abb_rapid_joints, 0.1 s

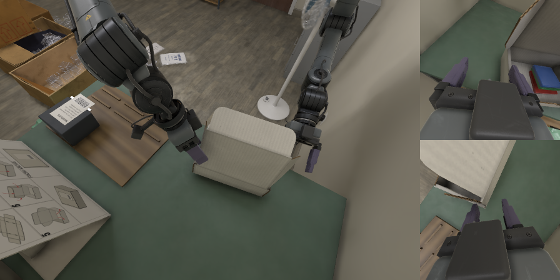R joints 56 39 -66 84 -69 -6 7, 531 -136 1007, 6 45 -89, 88 39 26, 52. L joints -17 12 -18 102 4 -19 10, 492 155 927, 88 -21 -44, -21 -98 4, 94. Torso joints 580. Base. Camera 770 -116 1457, -52 2 -85, -10 99 8
T_ROB_R: MoveAbsJ [56.3,38.5,-65.7,84.3,-69.1,-6.3,7.4], vmax, fine, tool0;
T_ROB_R: g_MoveTo 52.0;
T_ROB_L: MoveAbsJ [-16.9,12.0,-17.5,102.4,4.0,-19.0,9.6], vmax, fine, tool0;
T_ROB_L: g_MoveTo 93.6;
Set_torso [579.9];
Set_base [0.0,0.0,0.0];

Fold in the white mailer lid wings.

T_ROB_R: MoveAbsJ [58.4,40.8,-63.2,89.9,-72.3,-6.6,12.6], vmax, fine, tool0;
T_ROB_R: g_MoveTo 51.9;
T_ROB_L: MoveAbsJ [-16.9,11.8,-18.4,101.4,5.3,-20.4,7.2], vmax, fine, tool0;
T_ROB_L: g_MoveTo 94.0;
Set_base [0.1,0.0,0.0];
